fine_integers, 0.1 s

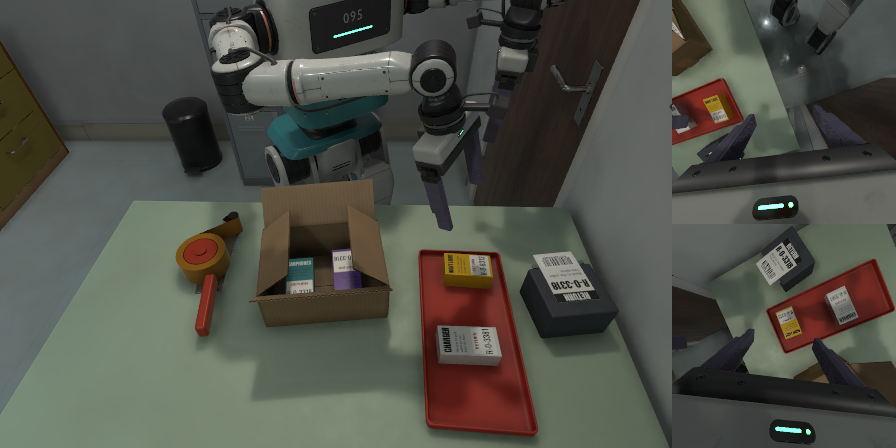R 590 -39 214, 16 24 -96, 40 -90 -16, 109. L 441 168 224, -1 -8 -100, -69 72 -5, 107. Base. Camera 990 -480 736, -64 30 -71, 48 88 -6
59037,-3912,21358,-28597,-5751,-2978,10863,44115,16829,22391,11576,-28726,1140,10656,0,0,0

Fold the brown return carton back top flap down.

58035,-8076,21267,-29288,-3943,-3044,12800,42046,10750,22165,14236,-26494,2851,6656,-4,-6,3
